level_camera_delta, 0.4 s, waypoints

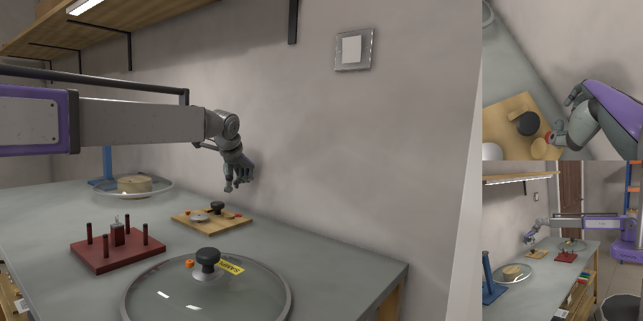R -16 232 885, 1 100 -1, 37 1 93, 14, tips 18 25 105, 17 71 105, 6 36 87, -8 31 78, -18 32 70. Base. Camera 309, 0 15 99, 100 -2 0

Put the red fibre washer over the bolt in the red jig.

R512514481501438501501t500500500i500500500m500500500r500500499l500500501
